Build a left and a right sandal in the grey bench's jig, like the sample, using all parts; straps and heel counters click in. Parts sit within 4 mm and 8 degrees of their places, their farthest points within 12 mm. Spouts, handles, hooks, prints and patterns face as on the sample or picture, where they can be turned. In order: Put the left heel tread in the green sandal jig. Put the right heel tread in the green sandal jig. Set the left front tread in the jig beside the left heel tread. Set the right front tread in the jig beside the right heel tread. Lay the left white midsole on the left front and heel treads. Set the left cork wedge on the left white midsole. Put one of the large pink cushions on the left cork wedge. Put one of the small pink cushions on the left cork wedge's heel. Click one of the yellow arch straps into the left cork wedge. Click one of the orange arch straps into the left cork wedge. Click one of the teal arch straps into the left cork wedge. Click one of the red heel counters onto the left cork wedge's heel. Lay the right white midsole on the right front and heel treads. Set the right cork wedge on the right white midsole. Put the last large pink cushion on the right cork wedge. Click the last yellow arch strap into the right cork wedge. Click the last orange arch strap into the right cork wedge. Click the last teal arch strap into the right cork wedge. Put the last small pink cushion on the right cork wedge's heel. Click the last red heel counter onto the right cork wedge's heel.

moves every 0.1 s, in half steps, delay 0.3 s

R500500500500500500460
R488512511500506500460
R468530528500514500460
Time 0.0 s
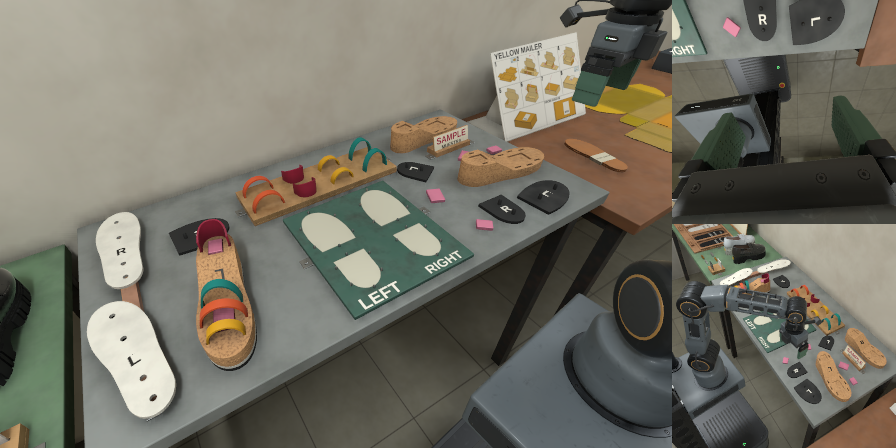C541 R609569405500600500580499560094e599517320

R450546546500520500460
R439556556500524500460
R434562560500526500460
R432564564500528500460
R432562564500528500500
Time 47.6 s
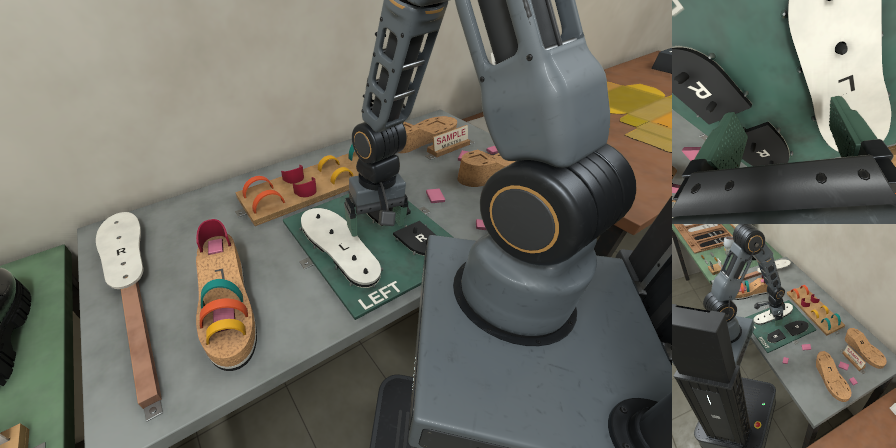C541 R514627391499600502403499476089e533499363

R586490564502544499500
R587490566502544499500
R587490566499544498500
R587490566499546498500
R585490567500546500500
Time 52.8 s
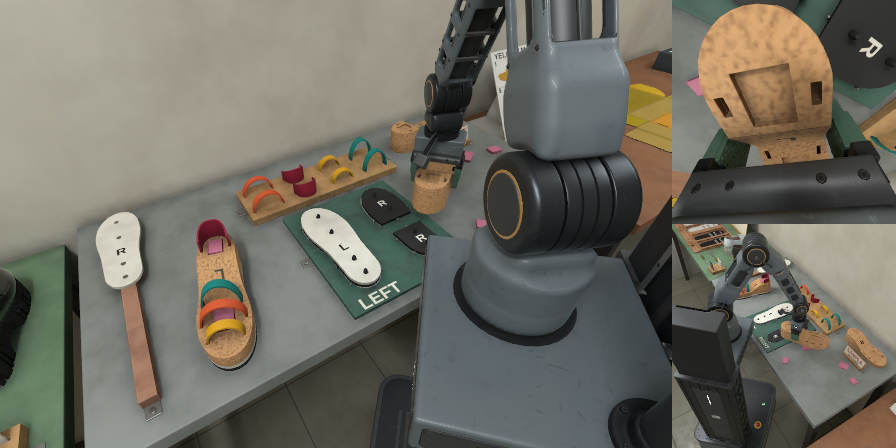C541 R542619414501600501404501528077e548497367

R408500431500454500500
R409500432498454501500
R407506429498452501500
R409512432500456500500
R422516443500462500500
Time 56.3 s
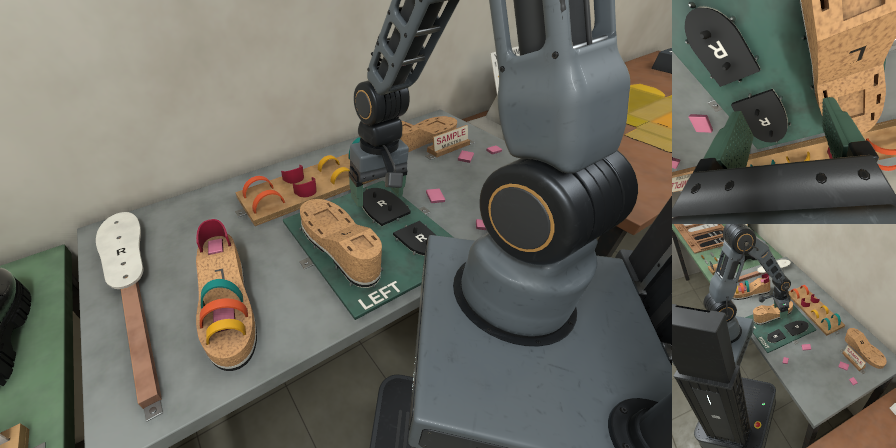C541 R515613398499600500406499467071e539493355

R575514584500524497500
R575516584502524499500
R577516583502526499500
R576514585502526499500
R574514582500524500500
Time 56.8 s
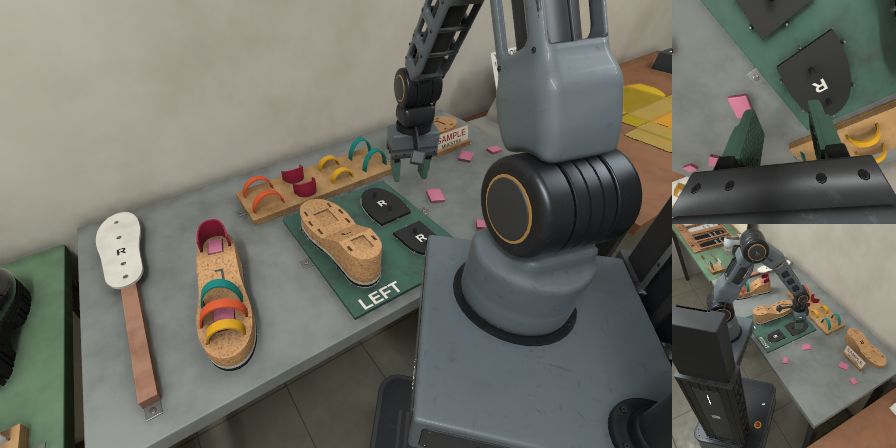C541 R534616420500600501401500489049e545498368

R574514582500524500500
R574516582502526499500
R575514584502526499500
R574514582502526499500
R574514582502526499500
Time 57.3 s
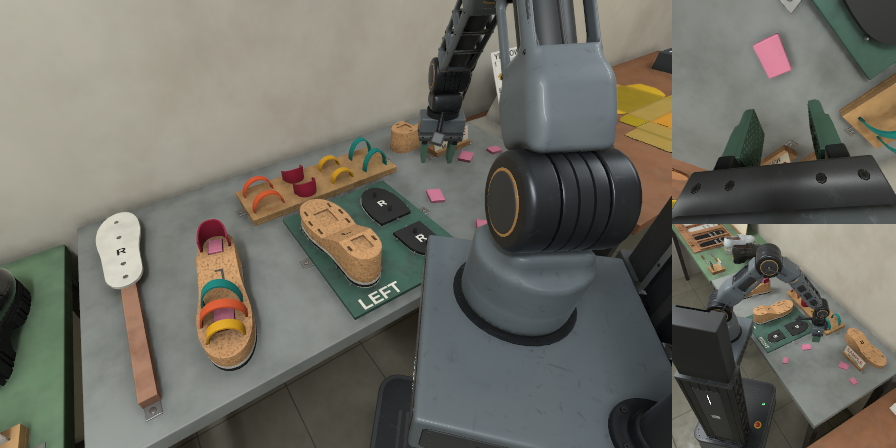C541 R553620442500600501401500513049e554508382

R574516582502524499500
R574514582500524500500
R571518577499524498500
R551532557502518499500
R528544532502510499500
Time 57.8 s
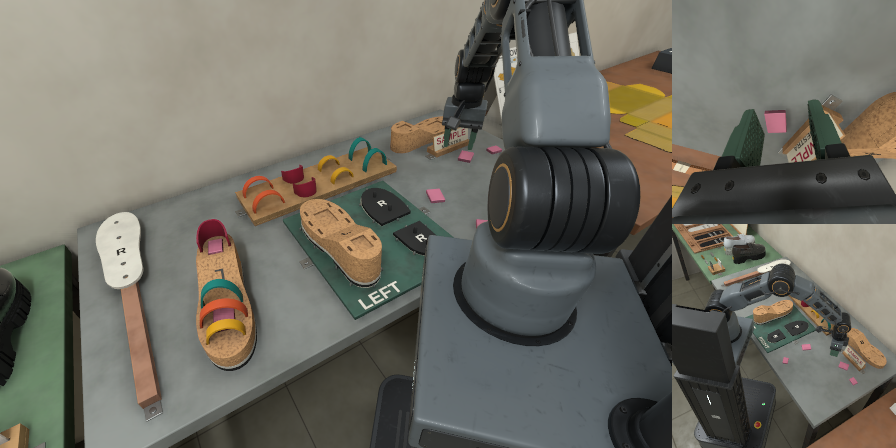C541 R573623465500600501406500535049e563523394

R511532515
R502512503
R500502500
hold
R500504500
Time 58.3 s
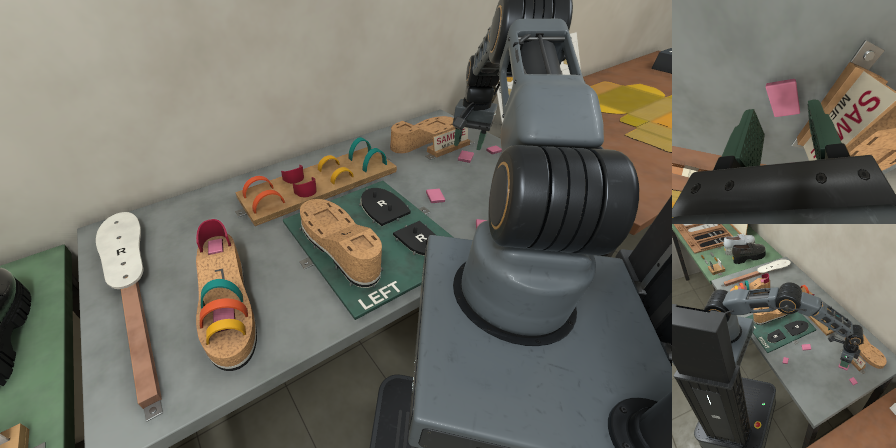C541 R582631476501600501411500545049e569540401

R500518500
R500534500
R498544501
R498540501
R499524498
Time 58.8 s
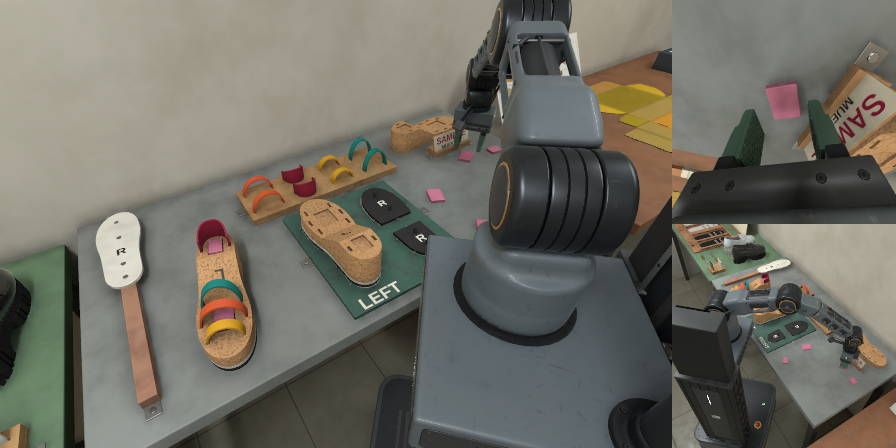C541 R582633475501600501411500545049e569541402

hold
hold
R500498500500500500483
hold
R500500500
hold
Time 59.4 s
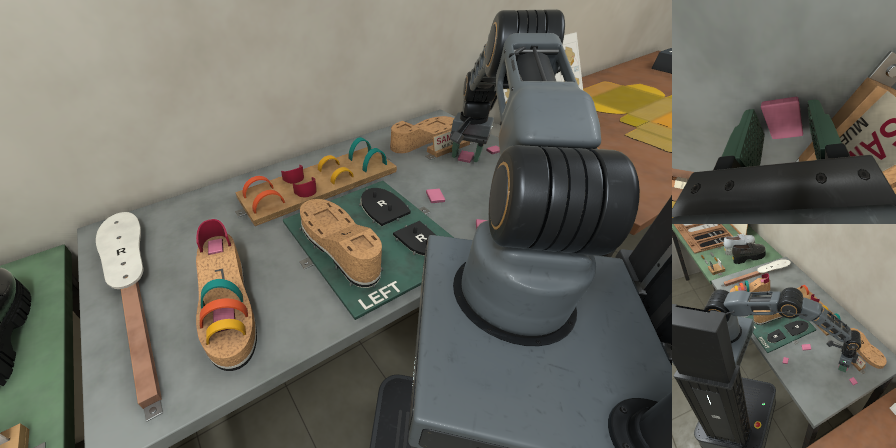C541 R582640475501600501411500545049e569546403

hold
hold
hold
hold
R493482493500506500500
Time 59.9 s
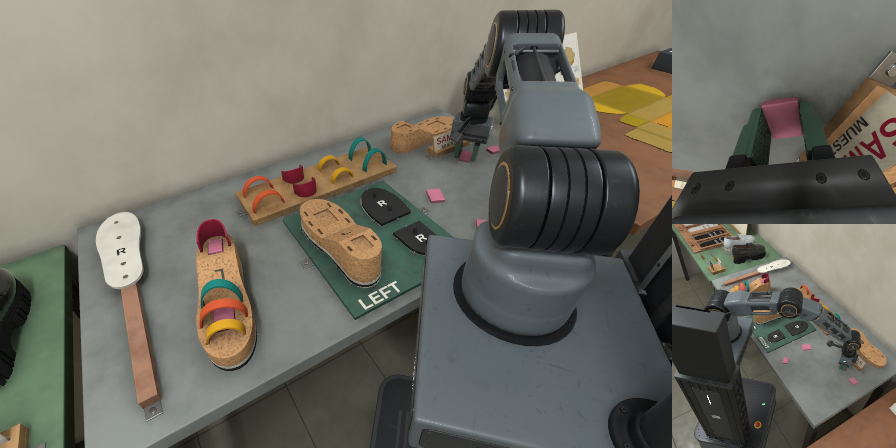C541 R582640475501600501411500545033e569546403

R479466485500512500500
R453464465500528500500
R429476445500544500500
R417482436500552500500
R416484435498552501500
R413484434498552501500
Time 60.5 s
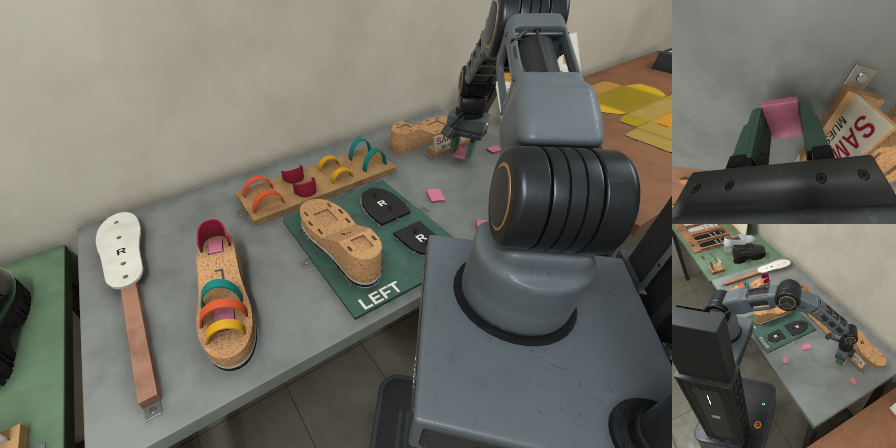C541 R575634470501600501419500558033e567538401

R414484436500552500500
R414482436500552500500
R416484435498552501500
R416484435498552501500
R414484436498554501500
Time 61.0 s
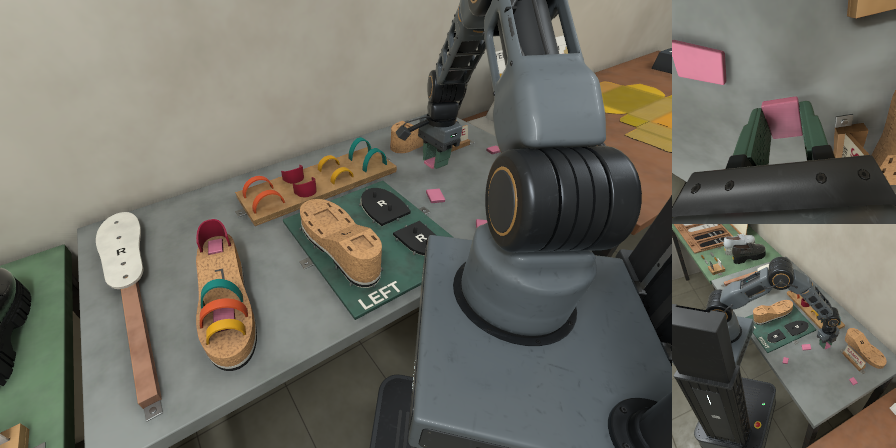C541 R553630452501600501455500589033e556521393

R414484436498554501500
R414484436498552501500
R416484435500552500500
R414484436500554500500
R414484436498554501500
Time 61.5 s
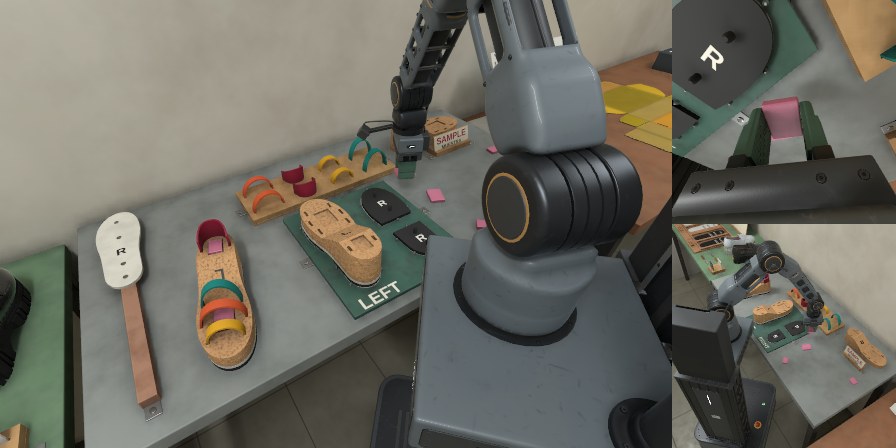C541 R531626434501600500502500600033e544511384

R416484438498552501500
R416486438498552501500
R414488436500552500500
R414500436500552500500
R417512439498552501500
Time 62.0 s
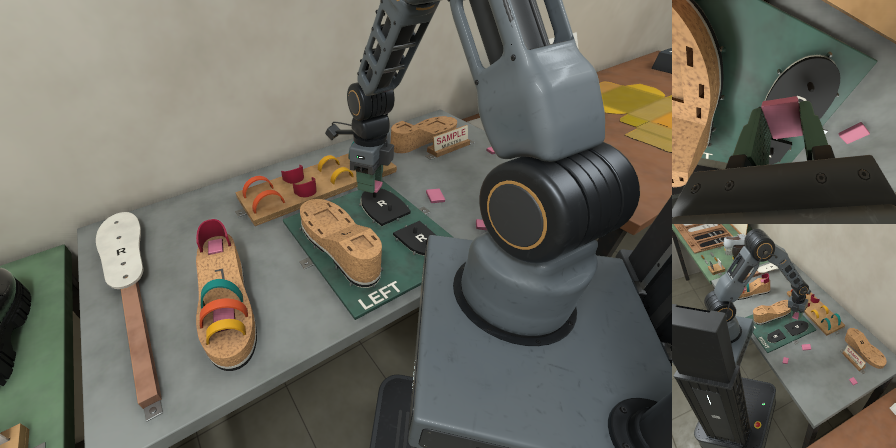C541 R509621417501600500548500588033e534504373

R428518448498544501500
R444516459500534500500
R469510478500520500500
R488504494
hold
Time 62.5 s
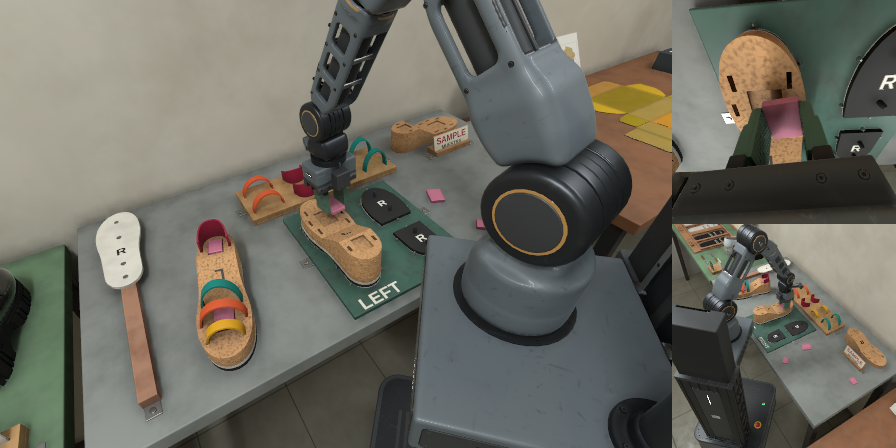C541 R488623401501600500581500559033e523504365

hold
R500508500500502503500
R503516500500506503500
R503518500
R500516500
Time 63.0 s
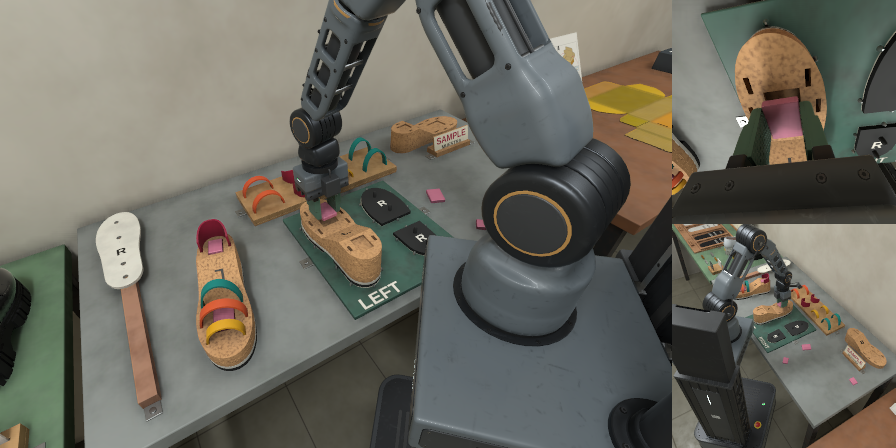C541 R485624399500600500584500554033e520505364

hold
R500504500
hold
hold
R500500500502500499508
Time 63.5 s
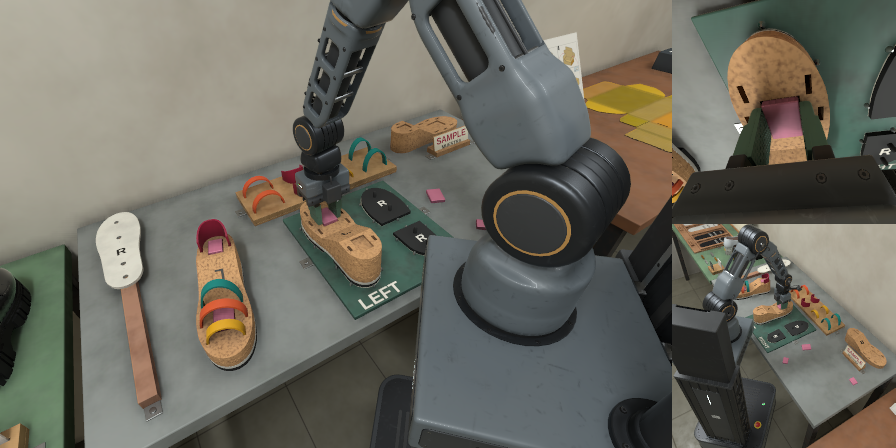C541 R486628399499600499586501552033e519507366

hold
hold
hold
hold
hold
R512484499500504500508
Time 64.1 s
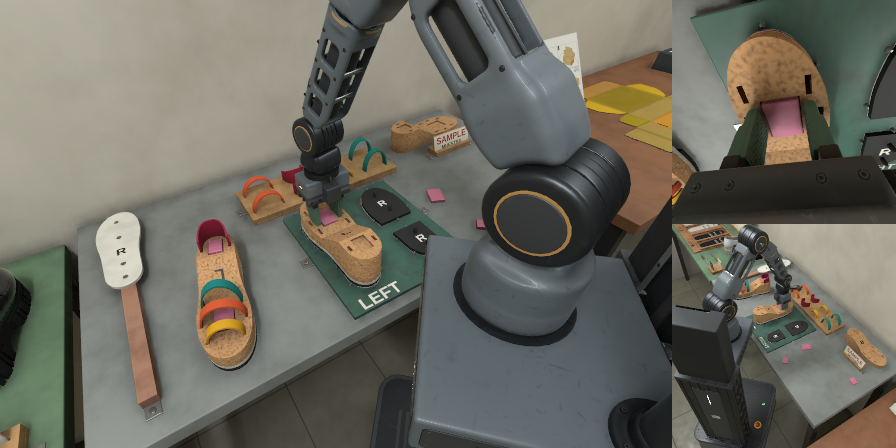C541 R486628399500600500586500552041e519507366

R528470502500508500500
R561470503500514500500
R590480505497520500500
R605486506498526501500
R607492504500526500500
R606502503500526497500
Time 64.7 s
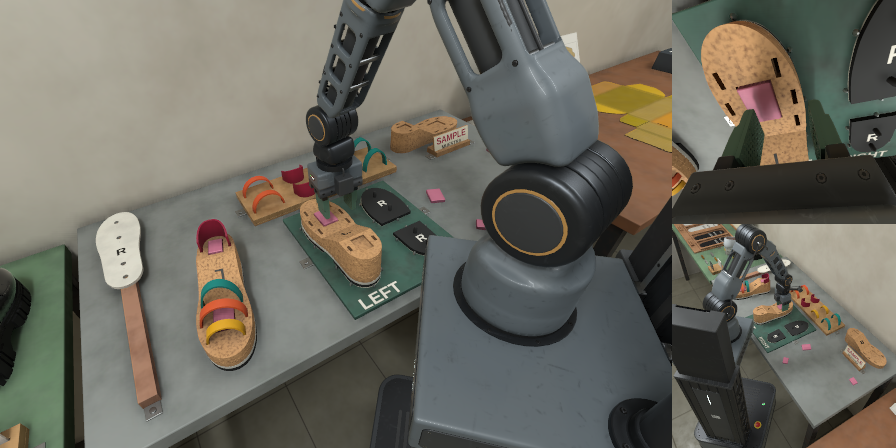C541 R495623399500600500589500545049e524503364

R607512504500526497500
R607516504500526500500
R607516504500526500500
R607518504499526498500
R605518506500526497500
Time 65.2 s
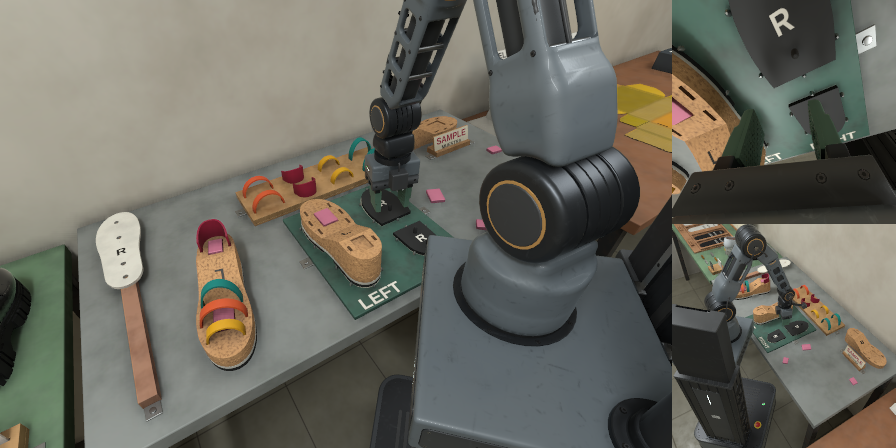C541 R523623401499600500597501522049e538498365

R608518506500526497500
R607516504500524500500
R607516504500524500500
R605518506500526497500
R591516506500522497500
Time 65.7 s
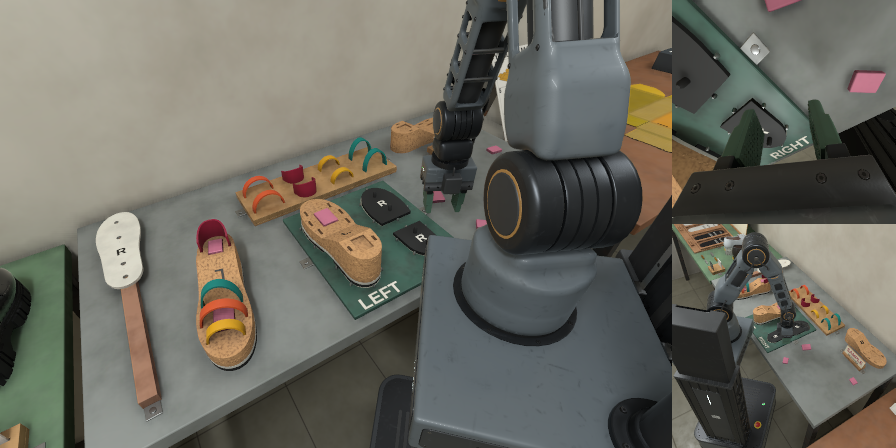C541 R551627403499600500600501499049e552499370

R570512504500516500500
R541506502500510500500
hold
hold
hold
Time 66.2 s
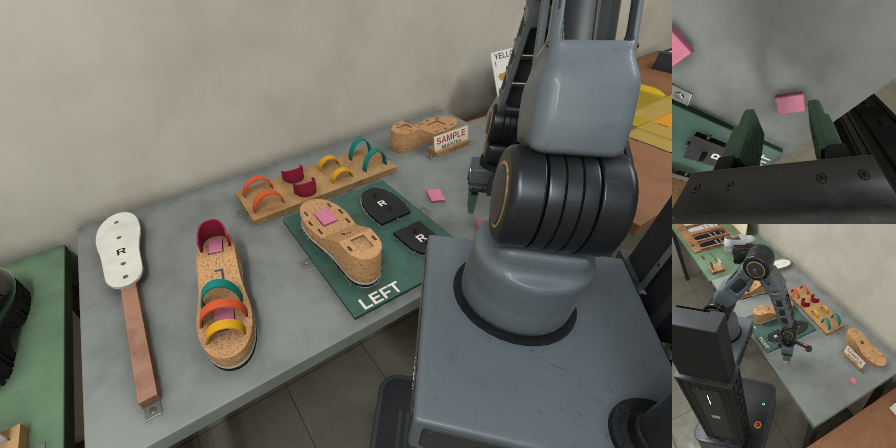C541 R574631404499600500598501480049e566502373

R500518500
R500536500
R498544501
R500538500
R500522500
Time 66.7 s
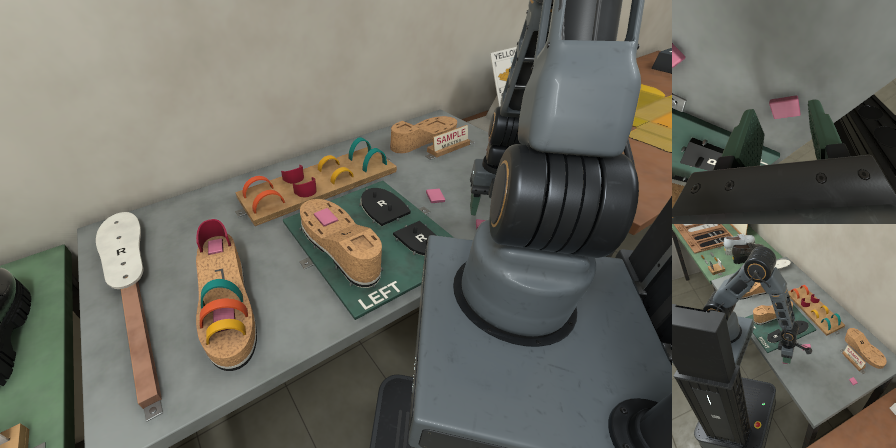C541 R574633404499600500598501479049e568503375

R500508500
hold
R500500500500500500482
hold
hold
hold
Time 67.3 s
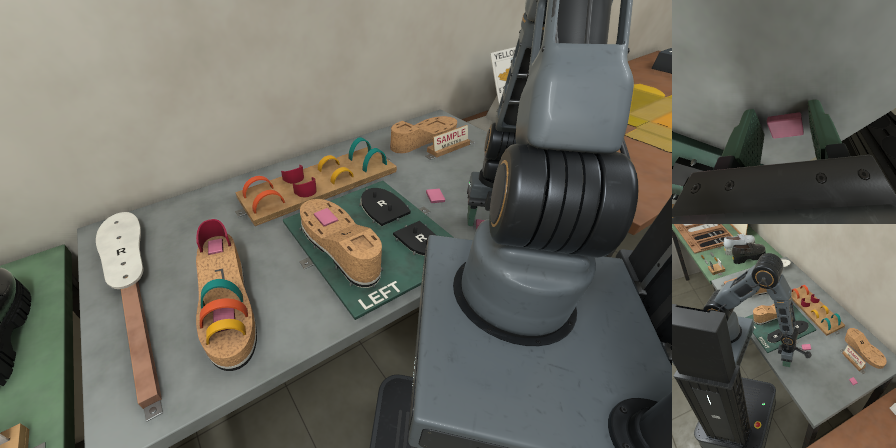C541 R574640404499600500598501479049e569509381

hold
hold
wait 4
R486482498500488500500
R469464495500476500500
R443458492500458500500
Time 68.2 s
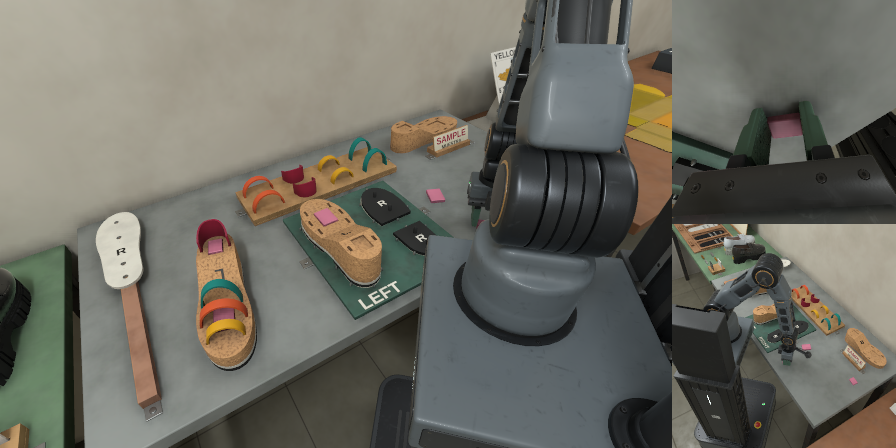C541 R574640404499600500598501479033e569509381

R422462487500440500500
R415466485500432500500
R414466480500430500500
R416466476500432500500
R417466474500432500500
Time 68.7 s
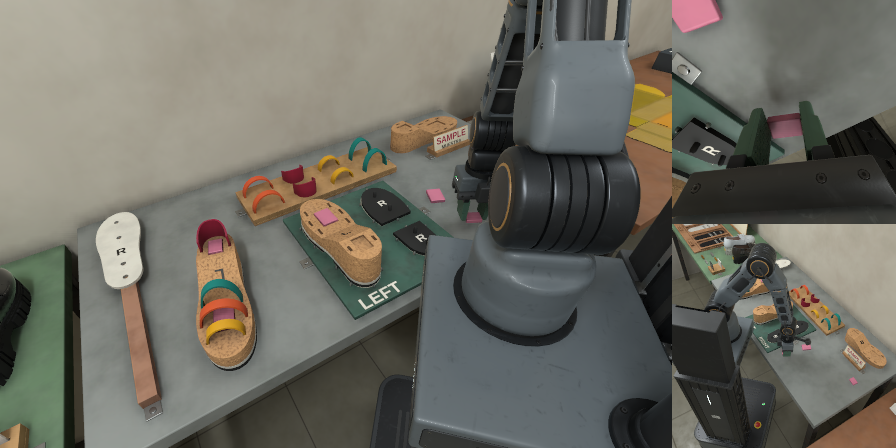C541 R561631402500600500599500515033e558501373

R419466470498430501500
R421466468498430501500
R421466466498430501500
R423466465500432500500
R425466461498432501500
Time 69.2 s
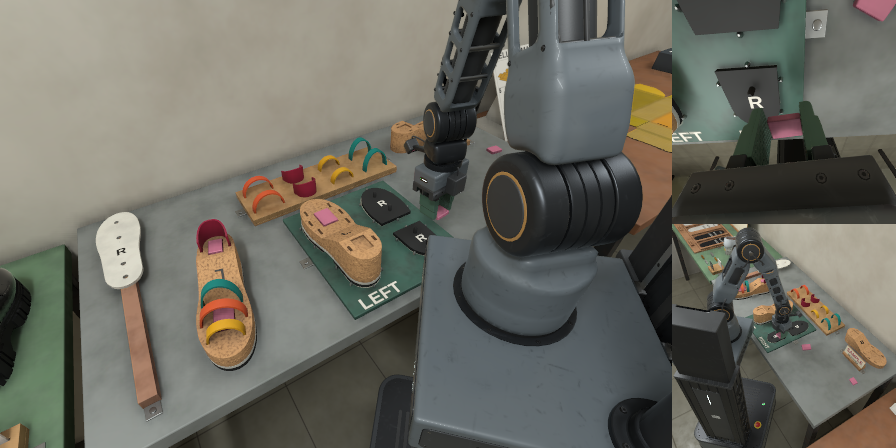C541 R541623396501600500575500566033e548495363

R425468458498432501500
R424476453500430503500
R428488451500432503500
R431500446498432501500
R434508442500432500500
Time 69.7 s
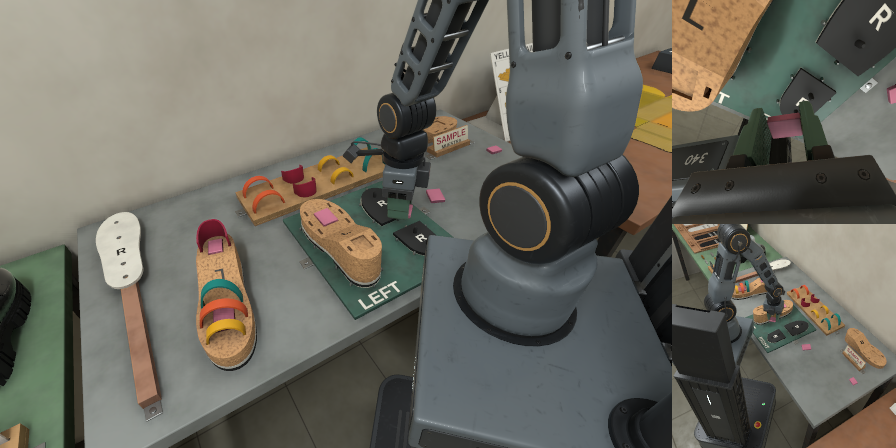C541 R521614385501600500521500598033e543491349

R447512444500442500500
R463510452498454501500
R480506472498472501500
R493504490
hold
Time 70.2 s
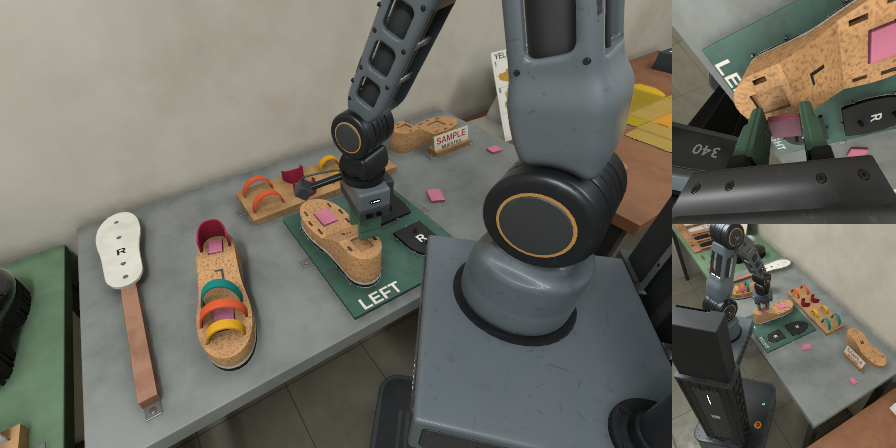C541 R504614371501600501462499593033e537490344

R500500500
R500500500
R500508500500498500500
R501516502500494500500
R501518502
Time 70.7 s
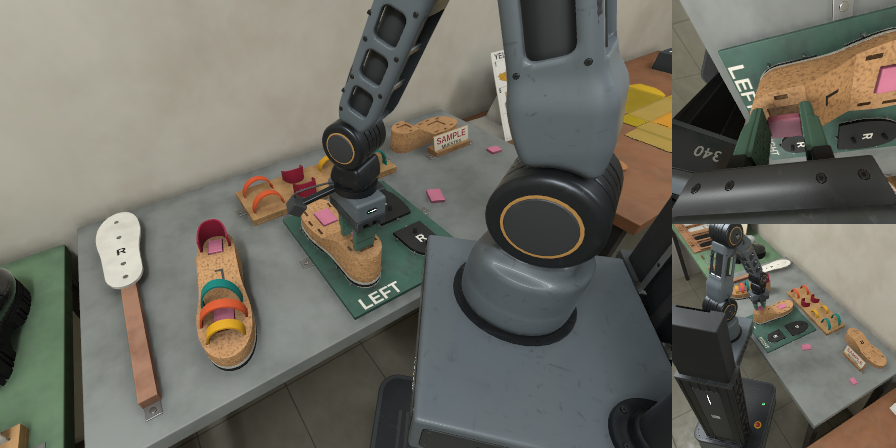C541 R502615367501600501451500587033e535491343

R498514501
R500508500
hold
hold
hold
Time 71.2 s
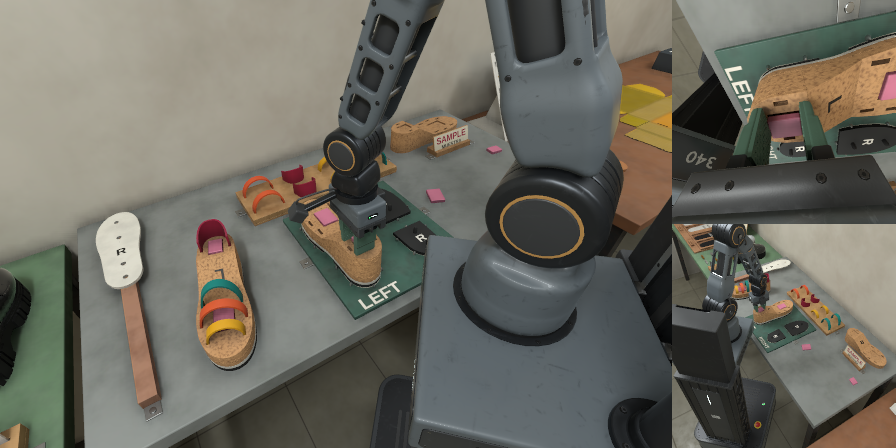C541 R502618367501600500449500586033e532492345

R500500500500500500508
hold
hold
hold
hold
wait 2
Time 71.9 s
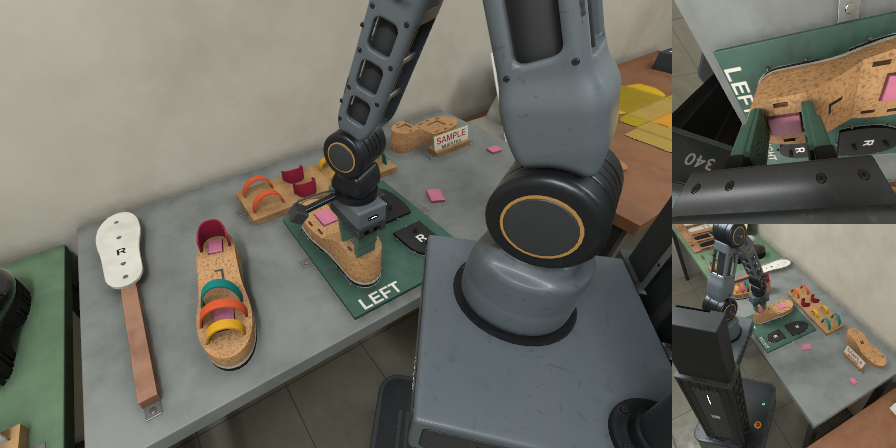C541 R502618367501600501449500586041e532492345

hold
R497482510500504500532
R493468525500510500500
R489470557500526500500
R488482585500540500500
R485492602500548500500
R485500602500548500500
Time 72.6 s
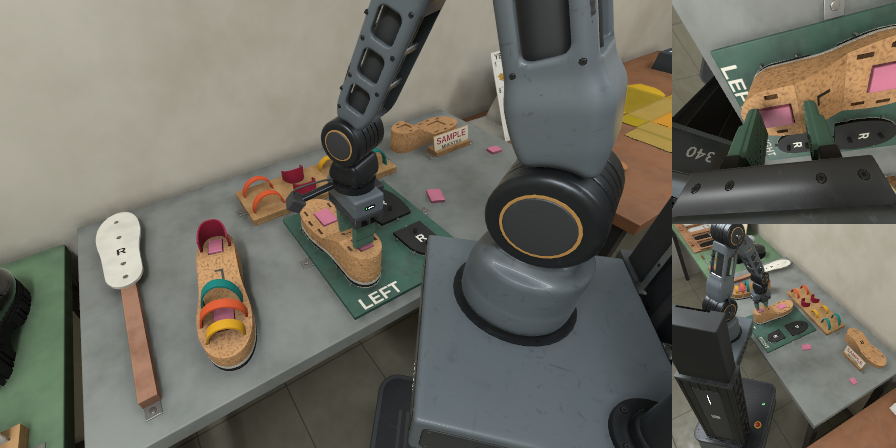C541 R501614371501600501454500589045e534491344

R483508603500550500500
R483514603500548500500
R484514605500548500500
R483514603502548499500
R483514603502548499500
